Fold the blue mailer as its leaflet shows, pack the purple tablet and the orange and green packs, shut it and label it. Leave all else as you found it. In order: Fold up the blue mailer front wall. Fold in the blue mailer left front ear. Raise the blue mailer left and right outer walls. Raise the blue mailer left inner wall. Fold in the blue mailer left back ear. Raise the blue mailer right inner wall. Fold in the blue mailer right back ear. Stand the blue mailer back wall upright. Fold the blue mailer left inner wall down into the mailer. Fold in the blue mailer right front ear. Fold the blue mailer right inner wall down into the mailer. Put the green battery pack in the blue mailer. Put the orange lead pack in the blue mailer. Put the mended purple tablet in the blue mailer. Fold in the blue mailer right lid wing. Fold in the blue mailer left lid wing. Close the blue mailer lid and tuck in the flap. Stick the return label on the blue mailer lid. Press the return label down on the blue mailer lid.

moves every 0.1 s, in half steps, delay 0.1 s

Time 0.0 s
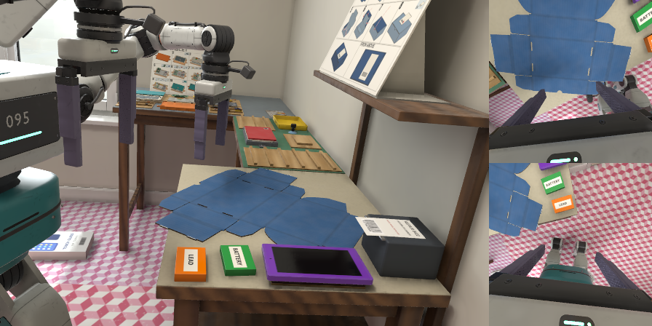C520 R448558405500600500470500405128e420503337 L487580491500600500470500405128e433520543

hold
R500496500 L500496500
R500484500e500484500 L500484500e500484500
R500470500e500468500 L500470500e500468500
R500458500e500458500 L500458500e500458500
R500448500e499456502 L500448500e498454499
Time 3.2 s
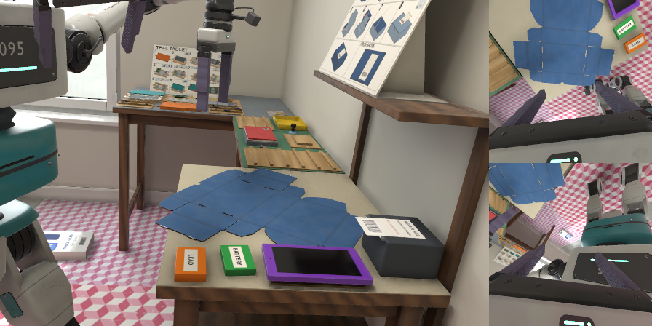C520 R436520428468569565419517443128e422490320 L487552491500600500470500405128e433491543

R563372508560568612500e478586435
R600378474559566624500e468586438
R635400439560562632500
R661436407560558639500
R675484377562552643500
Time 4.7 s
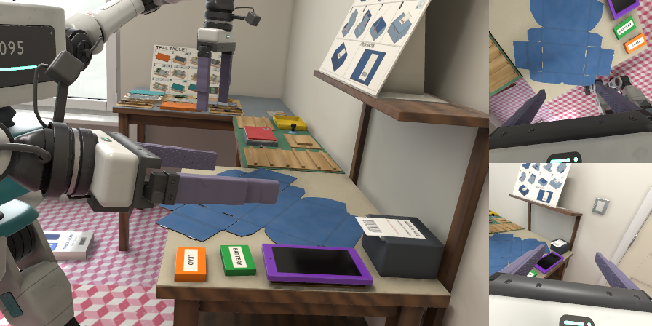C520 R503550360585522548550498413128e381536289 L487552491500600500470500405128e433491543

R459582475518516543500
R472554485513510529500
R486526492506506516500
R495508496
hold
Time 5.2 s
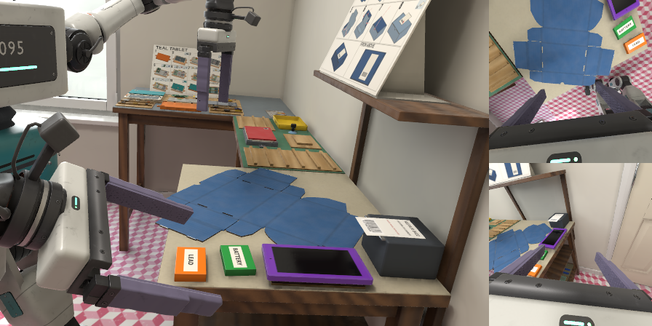C520 R493570353578545543533529410128e375536288 L487552491500600500470500405128e433491543

hold
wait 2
L499500504500498500500
L497502510498496499500
L497506515497494500500e489514512
L496508519497494500500e486514512
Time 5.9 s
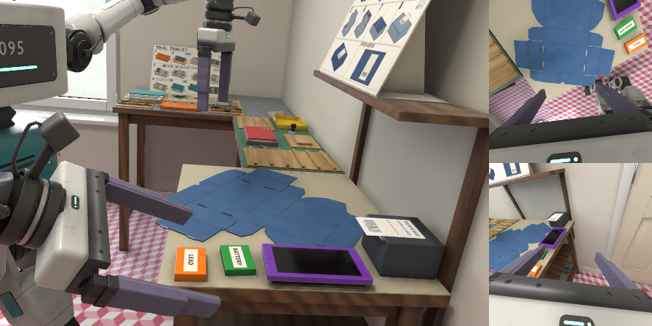C520 R493571353578545543533529410128e375536288 L487552492500600499472499404128e432492544

L496510522497492500500e484520516
L494512523494490501500e484530518
L492516521493490503500e486536519
L490522520493492503500e486540519
L491526516493494503500e490544517
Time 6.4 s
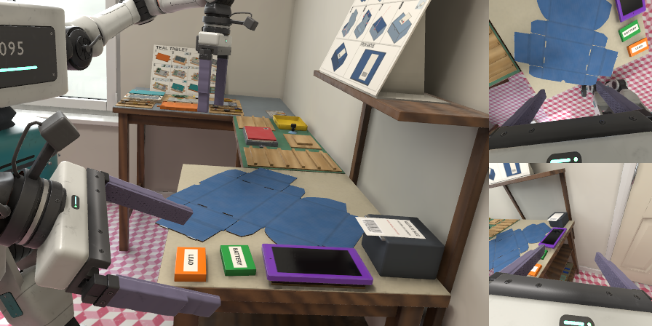C520 R493570353578545543533529410128e375536288 L485556498499600494480494402128e428502550

L491528509493494503500
L492530501492496504500e499548512
L491532491492498504500e506554509
L494534484494502505500e516558504
L496532475495504504500e524556500
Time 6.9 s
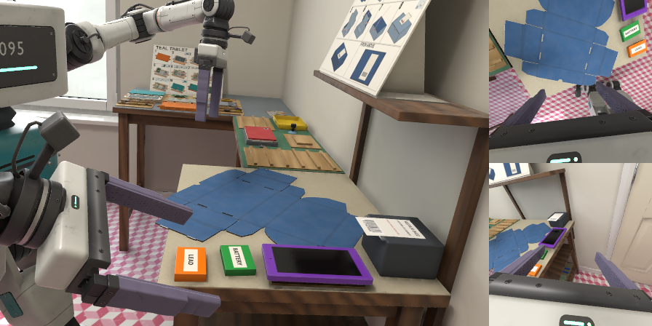C520 R493570353578545543533529410128e375536288 L483563499497599486484486402128e427513553

L498530469495508504500e526554494
L500524463496510502500e531550491
Re501498498 L502522460499512502500e539540484
L504516456500514500500e546530481
L505510452504518498500e552524476
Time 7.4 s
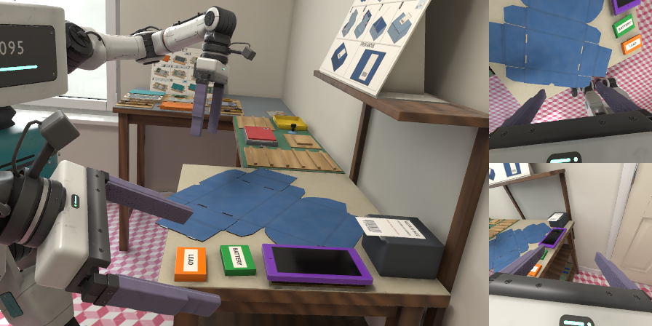C520 R493570353578545543533529410128e375536288 L483571490493598483477482404128e435526551

L506508455505518496500e549516473
L506502460505516496500e542510476
L507500466506514495500e542500473
L508498469509514494500e538494475
L507496473509512494500e535492476
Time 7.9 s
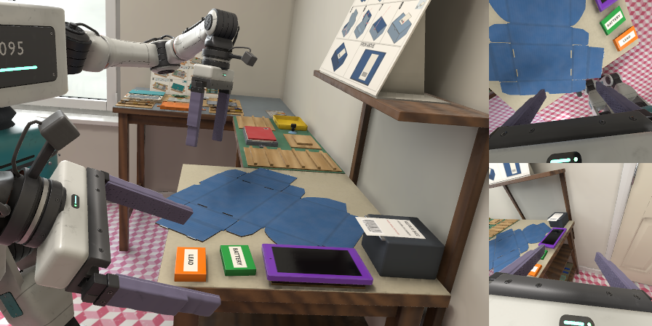C520 R493570353578545543533529410128e375536288 L484572479494599489462488408128e448530544

L506494477509512494500e531490478
L506494482509510494500e526490482
L505494486506508495500e520488482
L504496491505506496500e514490488
Re500502500 L505496494502504497500
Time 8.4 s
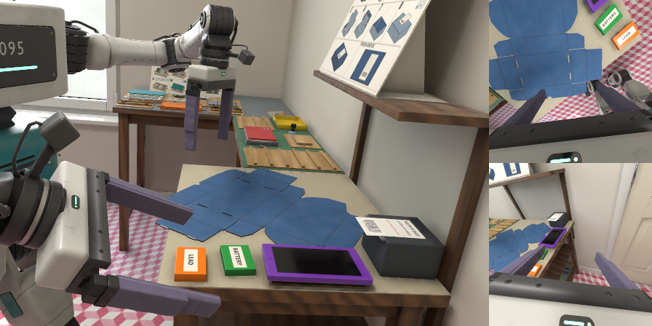C520 R493570353578545543533529410128e375536288 L486571473498600498453498412128e456528538

Le503494500
L500500500501500498500
L500498500
hold
hold
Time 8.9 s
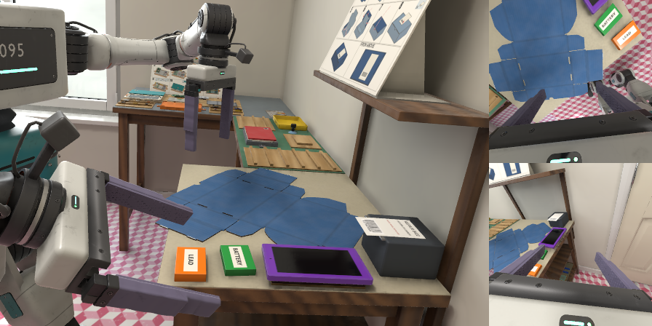C520 R493570353578545543533529410128e375537288 L486570472500600500451500413128e457526537

B498500500
B490500500
B477500500
B463500500
R496496502 B451500500
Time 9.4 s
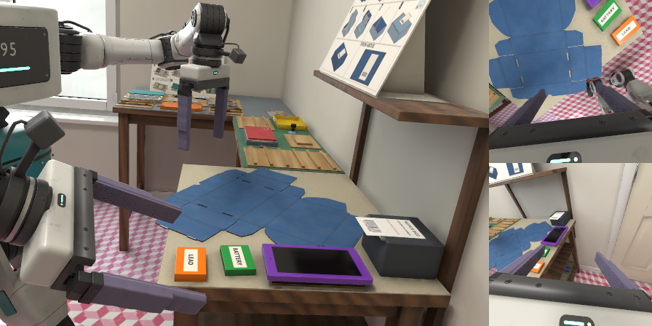C520 R487571355578545543533529410128e370537289 L481570474500600500451500413128e452526539

B443500500
B440500500
B441500499
B445500499
B453500500
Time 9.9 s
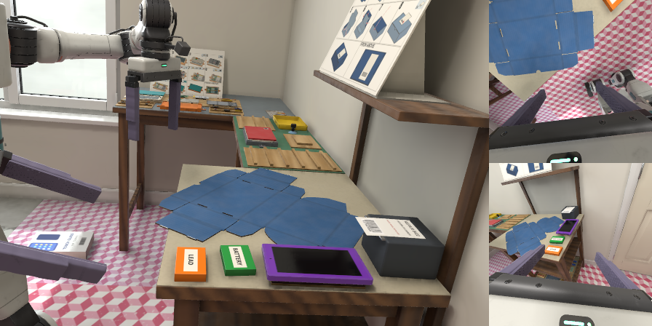C520 R457570365578545543533529410128e342537298 L451570483500600500451500413128e424526548

B465500500
B479500500
B492500501
B500500506
B502500515
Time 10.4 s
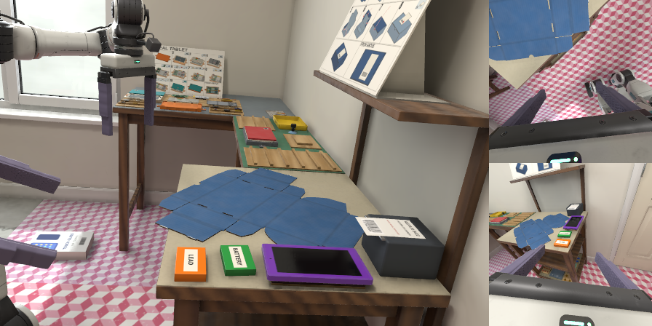C520 R444570369578545543533529410128e326537303 L437570488501600500451500413128e408526553

B502500525
L499500502 B501500535
R500500503 L499500502 B502500545
B502500553
B502500560
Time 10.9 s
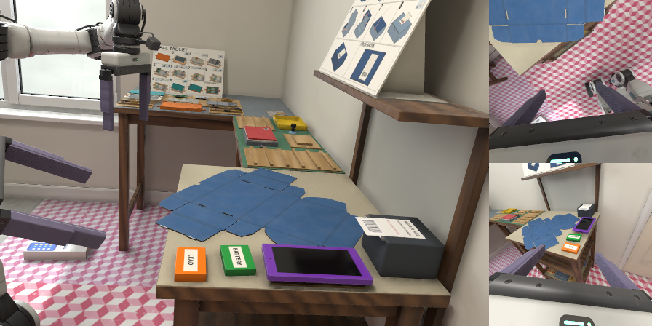C520 R454570384572545553544529415128e342537304 L432570501500600500463500407128e397526560

L499500502 B502501567
B503501572
R502500501500498500500 B504500576
R502500501 B504500578
B504500580
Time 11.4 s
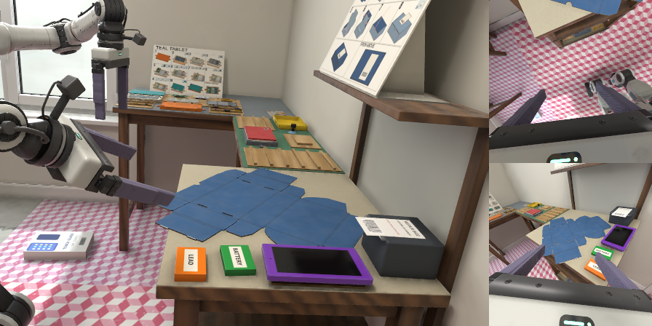C520 R466570420555545570566529430128e378537312 L414570527500600500488500401128e365526574

B504500580
B503500579
L500500500 B503500576
B503500572
B503501567
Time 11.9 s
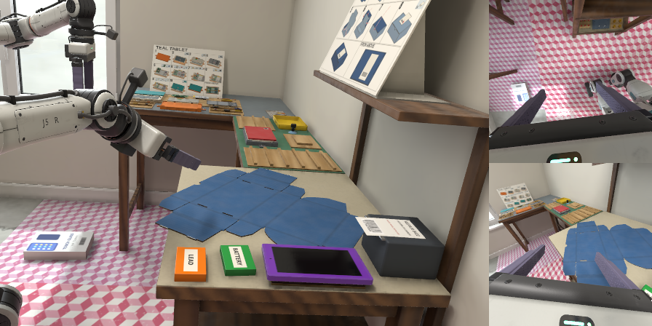C520 R468570462532545583583529453128e416537333 L387570549500600500518500402128e326526579

B503501560
L500500500 B503500553
B502500545
B502500536
R500500497 L501500498 B501500527
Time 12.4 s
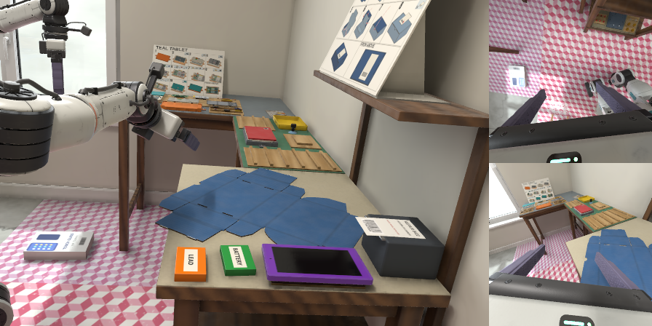C520 R462570492513545588591529472128e441537358 L363570559500600500539500408128e294526575

L503500500 B501500517
R501500496500502500500
B507500493
B518499478
R504502501 L504502501 B531499463
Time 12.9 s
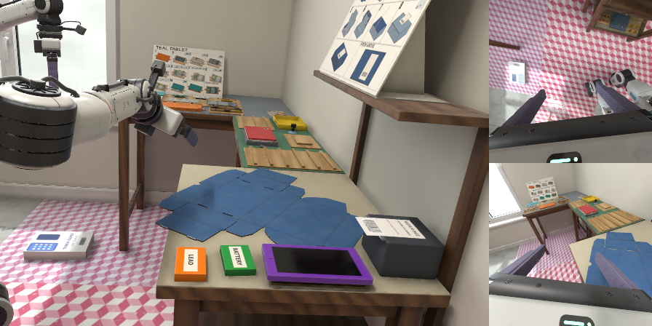C520 R462570494513545588592528472128e444537361 L363570560501600500540500408128e292526575

L507502500 B542498450
R503502500 B551497440
L503500500 B556497433
B559496429
R500500500 B559496429
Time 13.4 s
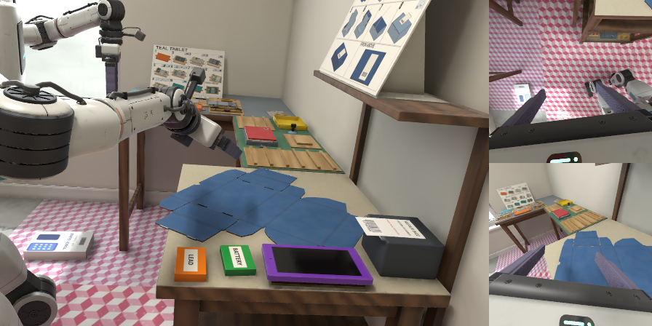C520 R493570478531545584584529453128e446537352 L411570564500600500520500402128e339527592

B556496433
B549497440
B541498450
B530499463
B518500478
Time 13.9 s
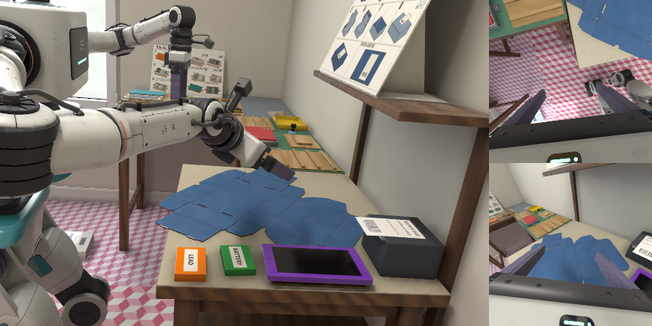C520 R521571454549545575571529436128e446537342 L460570557500600500497500400128e400527600

R498498503
L494498501
hold
hold
hold
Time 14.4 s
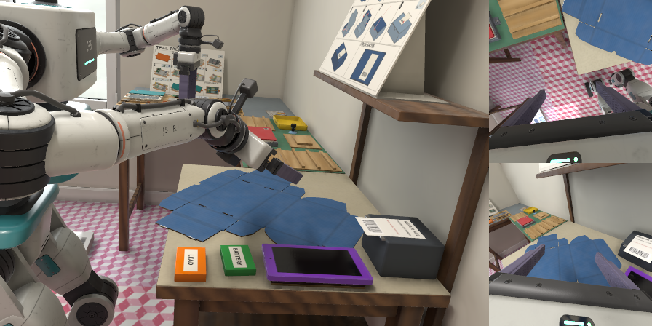C520 R523570452551545573570529434128e446537341 L464570555500600500495500400128e409526600

hold
hold
R491524533503514527460e530532527 L508516481500530500460
R482548566509530553460 L514534463500558500460
R481558578510542561460 L517544456500570500460
R479554576510544561500 L517542456500574500500
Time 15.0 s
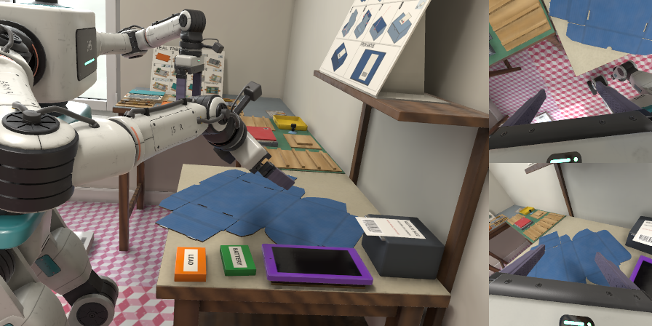C520 R521576459549553570555543429128e452543346 L466574551500600500474500403128e412528599

R477554577510546561460 L516540455500574500500
R477556577510546561460 L518542454500572500460
R475558576510546561460e551534601 L518542454500572500460
R475556573507546559460 L518542454500574500460
R480542559504538545460 L518540454498574499460
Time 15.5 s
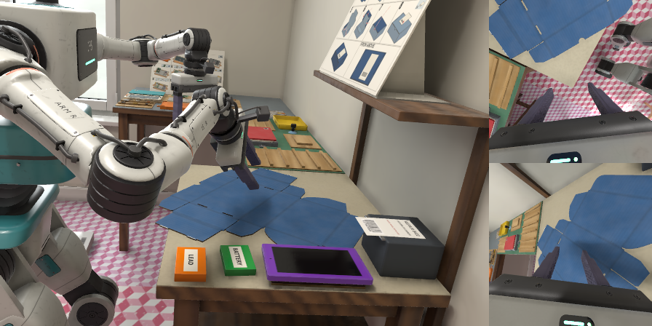C520 R515591480539573556490564424048e469555371 L470585539500600501418500442088e423534595

R484530540502526531473 L517542456497572500460e534512477
R493534517501514516500 L517542456498572499460
R499546504 L518540454498574499460
R500548500 L518540454500574500460
R500542500 L517540456500572500464
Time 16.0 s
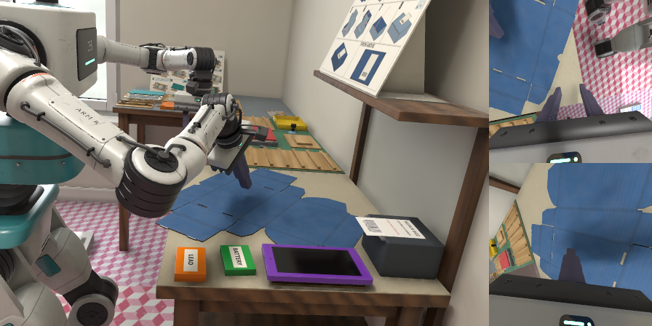C520 R512602489530581550458558430000e472561384 L475597527500600500400500508036e432538588

R500540500 L513532465498556499500
R500538500 L509522477498538499500
R500534497 L505512489500520497500
R500532497498500503500 L502506497500506500500
hold
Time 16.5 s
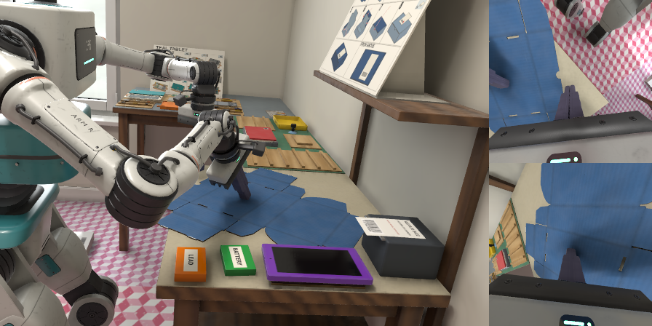C520 R512608489532580552460560431000e469564383 L478604518500600500414500551000e438542582

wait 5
L503502502
hold
hold
hold
L508526499
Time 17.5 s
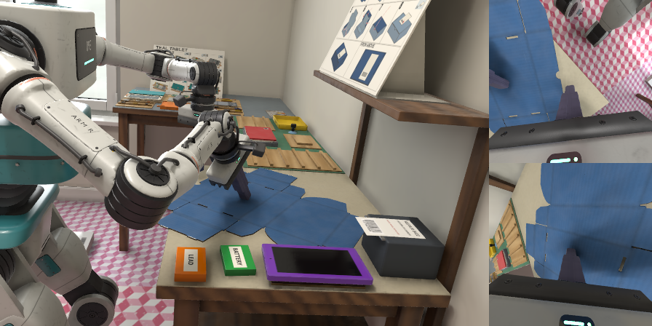C520 R512608489531580552460561431000e469565383 L478604519500600500414500551000e438542582

L512548497
L517538493
L521512491
L525506489
L523504489
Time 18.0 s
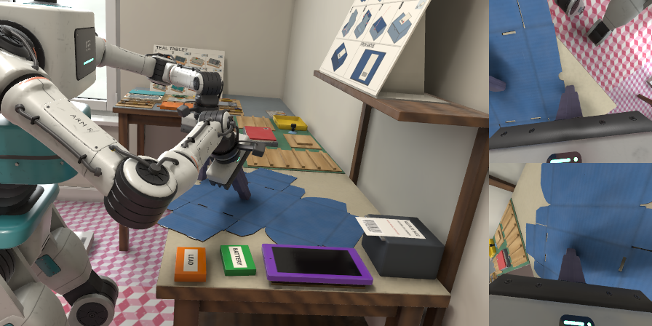C520 R512608489531580552460561431000e469564383 L481610517499600500414499551000e440545580

L519496491
L520486490
L520472490
L521462488
R493532503 L526456484
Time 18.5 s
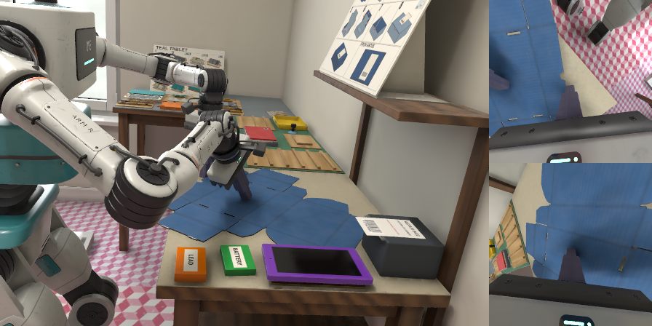C520 R512608489532580551460560431000e469564383 L483607517498600502414497551000e442544578

L532454479
L542460473
L552468469
L559484463
L561502463e531488461
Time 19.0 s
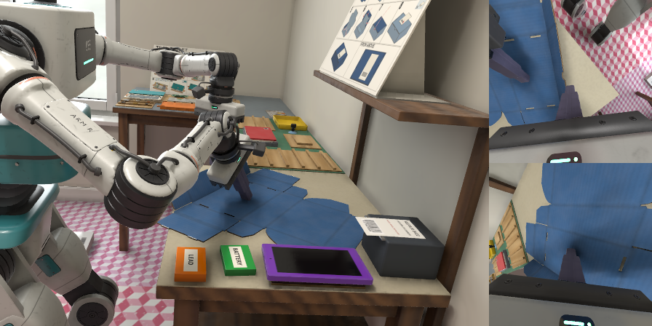C520 R513608489533580551460561431000e469564383 L491596512499600501414498551000e448539573

L555520468e525500462
L549526473e521506464
L544536477
L537544482
L525550489
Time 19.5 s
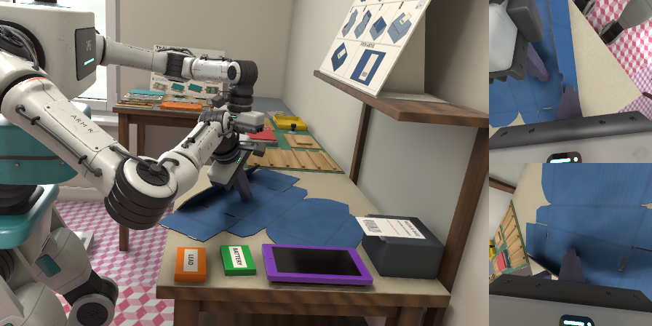C520 R513608489533579551460561431000e469564383 L503600504499600500414500551000e455539562

L517552493
L515556496
L511554498
L507552500
hold
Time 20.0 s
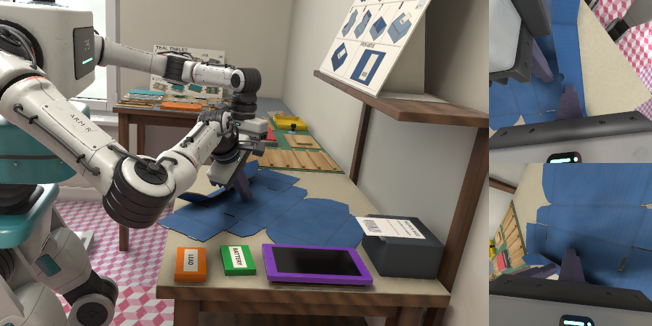C520 R513608489533579551460561431000e469565383 L506604502501600500414501551000e456541559

hold
L505534504502496501500
L500490510500476503500
L499448519500454503500
L497420535500444500500
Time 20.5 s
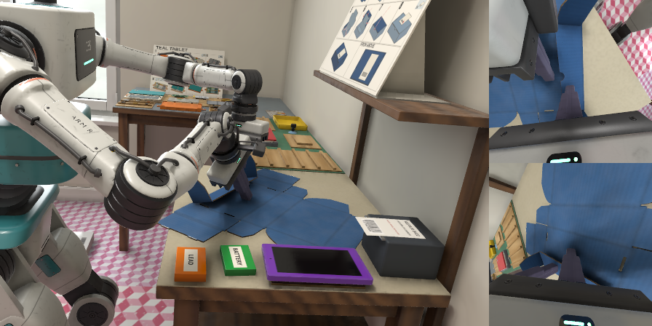C520 R513608489533579551460561431000e469565383 L506603503499600500409500541000e456541559

L490414547501442498500
L481438568500442500500
L472468583500444500500e460482565
L467496594499446502500
L469516591500446503500
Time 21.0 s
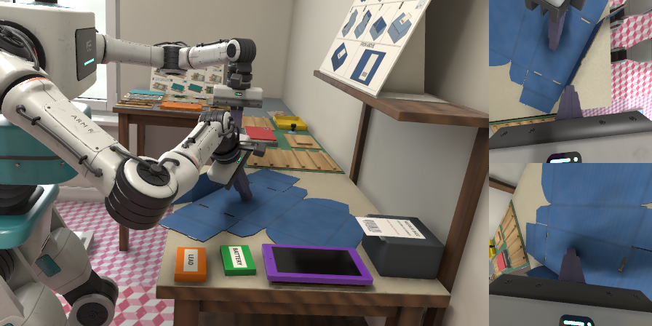C520 R513608489532580551460561431000e469564383 L501587520501600500401501489000e450535571

L479550564500444503500
L492574531502448501500
L498558513502468501500
hold
L502504501
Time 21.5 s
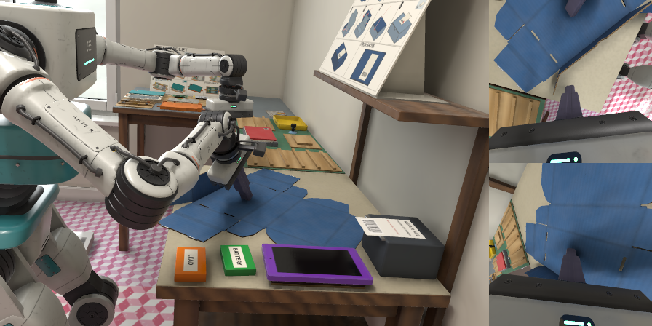C520 R513608489532580551460561431000e469564383 L496599532500600500413500450000e440540581

hold
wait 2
L533512512499488502500
L564520521499474502500
L576516511500468500500
L576508493501466498500
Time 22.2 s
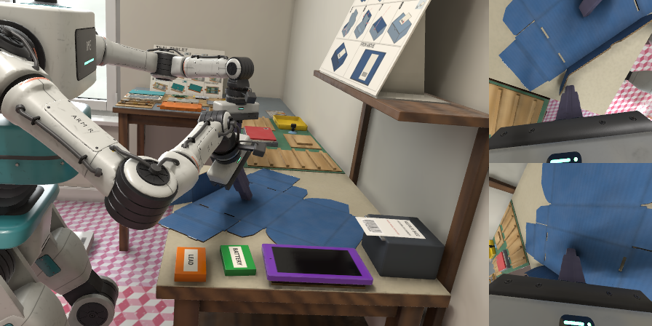C520 R513608489532580551460561431000e469564383 L503600534499600500418499443000e443541578

L565504468501466498500
L549504446501466498500
L524502433500466497500e530496455
L499500430500468497500
L472502436498480499500
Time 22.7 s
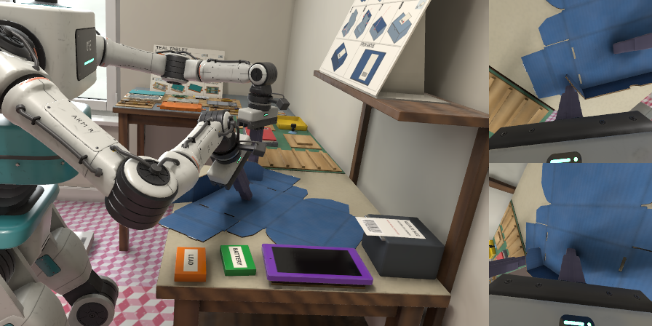C520 R513608489532580551460560431000e469564383 L516601524500600501440500420000e454540564

L453504446
L447504464
R490526500 L453496490
R481504489498500506500e501492488 L480462500
R471482472498502506500 L511430498496496502500
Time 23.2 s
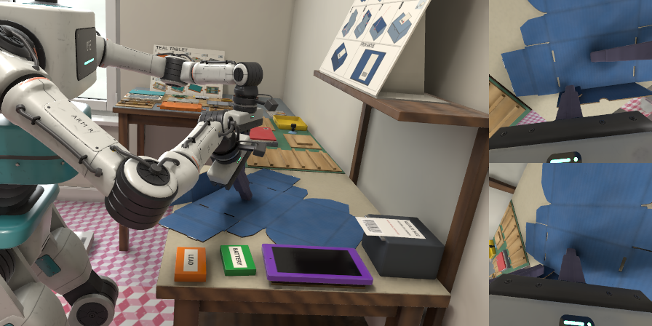C520 R513608489532580551460561431000e469564383 L506601513501600500448501415000e452543565

R469478448 L540442492485482504500
R469486431 L558476488474468506500
R466500424 L567494489466462505500
R468500425 L568498488466460505500
R468500425 L565508492468460504500
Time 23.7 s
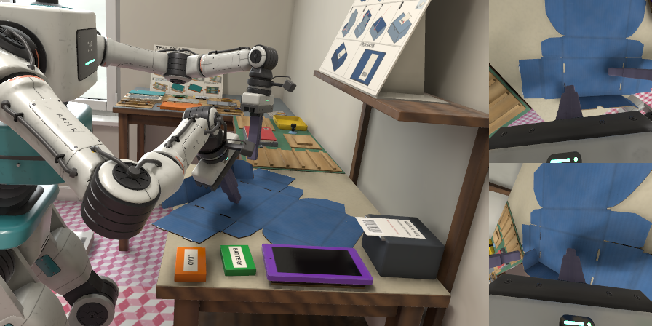C520 R504605474531581550458559431000e464561369 L516590511499599483466483408000e455539562

R470502429 L560522496468460504500
R481502454 L546540504466458503500
L530554509466458503500e477544525
L520562517468460504500
L513558517469462505500
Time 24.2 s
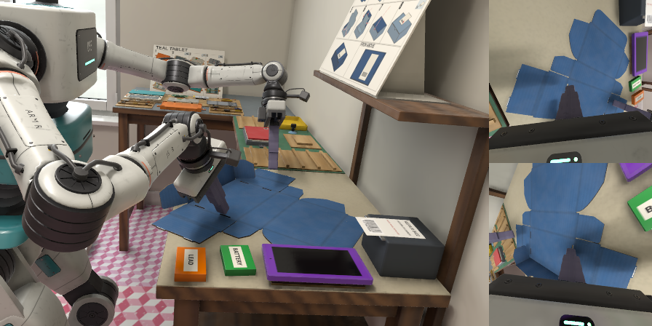C520 R498605460531581550458559431000e455557355 L530597510506588454503453412000e454546561

L506538509482476502500
L502512504493492500500
hold
L500502500
R500504500 L498506499
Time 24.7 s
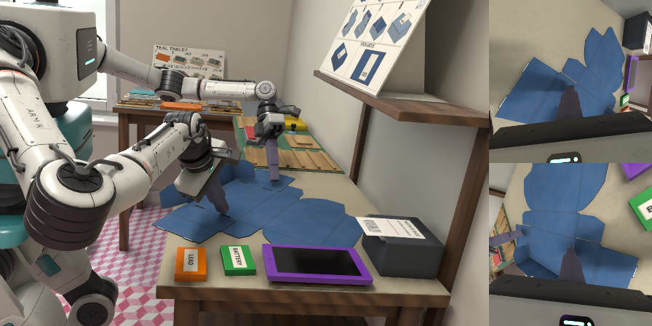C520 R498605460531581550458559431000e455557355 L532605513514581443520441422000e449554565

R500522500 L498526499
R500540500e494508501 L500544500
R500532500 L500534500
R498524499499498502500 L496526502502498501500
R490522500498488503500 L469526512502488501500
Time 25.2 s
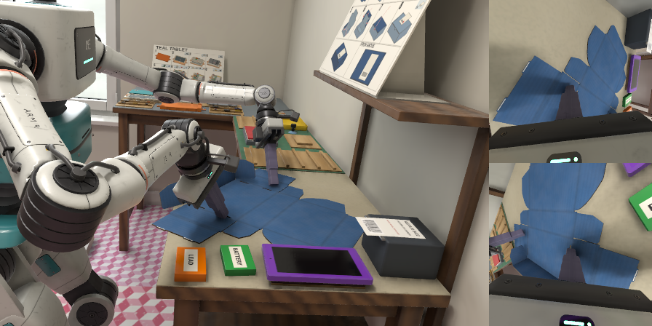C520 R498608461532580551459560432000e454558355 L532608513515580442519440422000e448555564

R481522499498478503500 L438526524503478502500
R478522499495474504500 L419528530503474507500
R488522496495472504500 L426528528503474507500
R503524500496472505500 L438528527501474508500
R513524502495472504500 L444528526503474510500e441498544
